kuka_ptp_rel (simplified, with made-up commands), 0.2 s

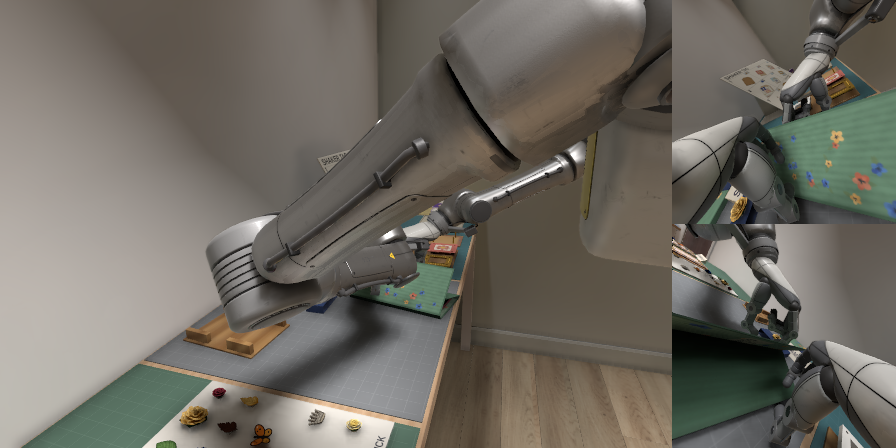R joints 8 70 -43 113 60 -14 -6, 530 -337 22, 23 21 -95, 70 65 31, 15, tips 16 29 122, 18 72 124, 7 47 80, -11 44 71. L joints 55 12 -89 91 5 -45 67, 537 -228 43, 17 -20 -97, -60 76 -26, 18, tips 16 -26 122, 18 -73 124, 7 -47 80, -11 -43 71. Torso joints 785. Camera 97 542 426, 55 -79 -27, -83 -56 -4

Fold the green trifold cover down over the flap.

R: PTP_REL {A1 1.08, A2 0.23, A3 -1.45, A4 -0.56, A5 1.38, A6 0.68, A7 -1.11}
R: GRIP(15.0)
L: PTP_REL {A1 -2.74, A2 -0.43, A3 1.17, A4 -0.04, A5 -4.52, A6 -1.50, A7 2.00}
L: GRIP(10.2)
L: SET_thumb({thumb_x -0.6, thumb_y -3.4, thumb_z -2.0})
L: SET_index({index_x 1.8, index_y 9.4, index_z -3.4})
L: SET_middle({middle_x 0.2, middle_y 0.6, middle_z -2.0})
L: SET_ring({ring_x 0.0, ring_y 0.0, ring_z -1.9})
